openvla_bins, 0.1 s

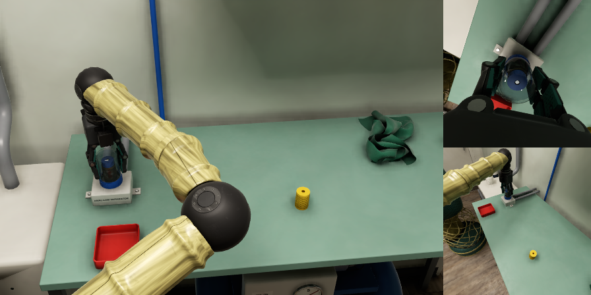R -286 45 1293, 0 79 61, 93 -23 30, 54. Camera 1824, 0 -79 -61

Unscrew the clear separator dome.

128 128 128 128 128 128 160
